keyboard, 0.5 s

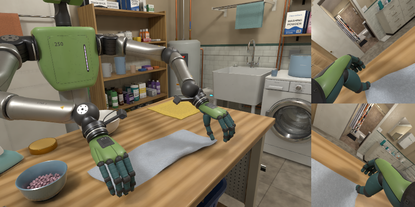R -99 352 419, 19 96 -22, 60 -29 -75, 45, tips 15 17 124, 21 76 125, 4 76 125, -13 77 122, -28 79 109. L 220 352 649, 19 95 -23, -60 30 75, 45, tips 15 -17 125, 21 -76 125, 4 -77 125, -12 -77 122, -28 -79 109. Camera 390, -1 31 95, 100 4 0

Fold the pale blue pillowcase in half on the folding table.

R> a50 r76 w22 i9 j8 L> a11 r77 w53 i9 j8
